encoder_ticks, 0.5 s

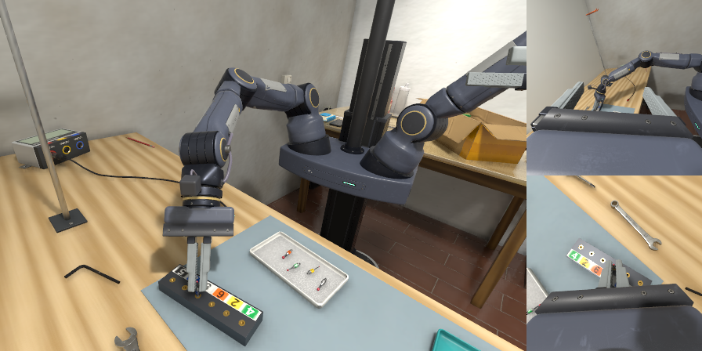R joints 3 77 39 41 131 -40 -16, 775 -14 48, 51 39 -77, 62 -79 1, 6. L joints 69 20 49 84 52 89 58, 456 279 389, 27 -96 -7, -92 -23 -32, 110. Torso joints 463. Camera 994 224 405, -77 -46 -45, -54 84 7
2086,2924,2492,2517,3535,1589,1866,6,2830,2272,2609,3006,2637,3064,2708,110,463

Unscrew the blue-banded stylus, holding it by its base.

2066,3028,2653,2259,3611,1369,1459,6,2830,2272,2609,3007,2637,3064,2708,110,463
